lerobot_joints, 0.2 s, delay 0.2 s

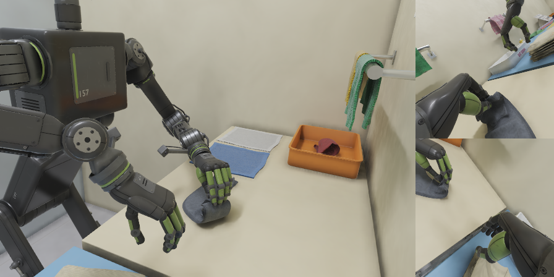R joints 99 70 -116 118 -116 39 -147, 456 -257 929, 1 0 -100, 89 45 1, 34, tips 15 22 124, 21 71 125, 4 71 126, -12 72 121, -27 73 109. L joints 21 29 -49 110 11 -26 25, 479 -13 883, 46 -42 -78, -58 52 -62, 1, tips 15 -37 126, 20 -55 127, 4 -52 127, -13 -47 122, -27 -49 109. Torso joints 441. Base. Camera 712 -644 1293, -36 87 -34, 92 40 5
{"right_j1.pos": 99.5, "right_j2.pos": 70.0, "right_j3.pos": -116.4, "right_j4.pos": 118.0, "right_j5.pos": -116.1, "right_j6.pos": 39.5, "right_j7.pos": -146.5, "right_grip.pos": 36, "right_thumb_x.pos": 15.1, "right_thumb_y.pos": 21.9, "right_thumb_z.pos": 124.3, "right_index_x.pos": 20.9, "right_index_y.pos": 71.2, "right_index_z.pos": 125.2, "right_middle_x.pos": 3.9, "right_middle_y.pos": 71.3, "right_middle_z.pos": 125.6, "right_ring_x.pos": -12.4, "right_ring_y.pos": 71.8, "right_ring_z.pos": 121.4, "right_little_x.pos": -27.2, "right_little_y.pos": 73.3, "right_little_z.pos": 108.7, "left_j1.pos": 20.9, "left_j2.pos": 29.5, "left_j3.pos": -49.4, "left_j4.pos": 109.9, "left_j5.pos": 10.9, "left_j6.pos": -26.5, "left_j7.pos": 25.1, "left_grip.pos": 1, "left_thumb_x.pos": 15.0, "left_thumb_y.pos": -37.1, "left_thumb_z.pos": 125.6, "left_index_x.pos": 19.7, "left_index_y.pos": -54.7, "left_index_z.pos": 126.8, "left_middle_x.pos": 3.9, "left_middle_y.pos": -51.5, "left_middle_z.pos": 127.1, "left_ring_x.pos": -12.8, "left_ring_y.pos": -46.9, "left_ring_z.pos": 122.1, "left_little_x.pos": -27.1, "left_little_y.pos": -49.4, "left_little_z.pos": 109.5, "t1.pos": 441.1, "forward.pos": 0.0, "left.pos": 0.0, "turn_left.pos": 0.0}

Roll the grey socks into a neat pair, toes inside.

{"right_j1.pos": 99.5, "right_j2.pos": 70.0, "right_j3.pos": -116.4, "right_j4.pos": 118.1, "right_j5.pos": -116.1, "right_j6.pos": 39.5, "right_j7.pos": -146.5, "right_grip.pos": 36, "right_thumb_x.pos": 14.9, "right_thumb_y.pos": 22.0, "right_thumb_z.pos": 124.3, "right_index_x.pos": 20.9, "right_index_y.pos": 70.8, "right_index_z.pos": 125.6, "right_middle_x.pos": 3.9, "right_middle_y.pos": 71.4, "right_middle_z.pos": 125.7, "right_ring_x.pos": -12.4, "right_ring_y.pos": 72.3, "right_ring_z.pos": 121.4, "right_little_x.pos": -27.1, "right_little_y.pos": 73.5, "right_little_z.pos": 108.7, "left_j1.pos": 19.8, "left_j2.pos": 31.7, "left_j3.pos": -49.5, "left_j4.pos": 110.1, "left_j5.pos": 11.5, "left_j6.pos": -21.4, "left_j7.pos": 24.8, "left_grip.pos": 0, "left_thumb_x.pos": 17.0, "left_thumb_y.pos": -60.3, "left_thumb_z.pos": 116.9, "left_index_x.pos": 19.5, "left_index_y.pos": -40.0, "left_index_z.pos": 121.4, "left_middle_x.pos": 4.5, "left_middle_y.pos": -43.5, "left_middle_z.pos": 122.7, "left_ring_x.pos": -12.8, "left_ring_y.pos": -46.8, "left_ring_z.pos": 122.1, "left_little_x.pos": -27.0, "left_little_y.pos": -49.3, "left_little_z.pos": 109.5, "t1.pos": 441.1, "forward.pos": 0.0, "left.pos": 0.1, "turn_left.pos": 0.0}
